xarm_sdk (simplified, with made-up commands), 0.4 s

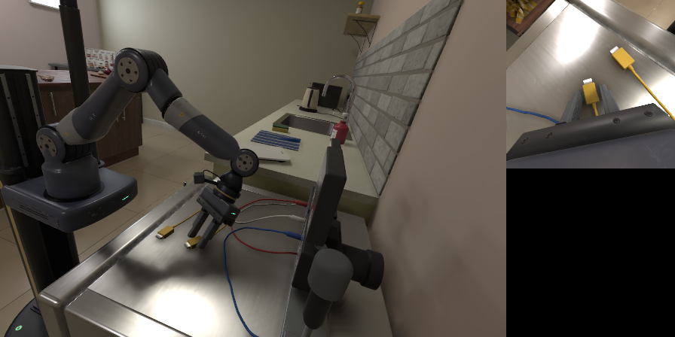R 563 -55 974, -27 -49 -83, -87 49 -1, 36. Base. Camera 795 -465 1386, -25 88 -40, 93 33 15
arm.set_servo_cartesian([562.6, -55.2, 973.6, -179.6, -33.7, -119.5])
arm.set_gripper_position(276)
base.move(0.0, 0.0, 0.0)

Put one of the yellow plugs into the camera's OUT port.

arm.set_servo_cartesian([562.8, -55.0, 973.9, -179.6, -33.7, -119.5])
arm.set_gripper_position(0)
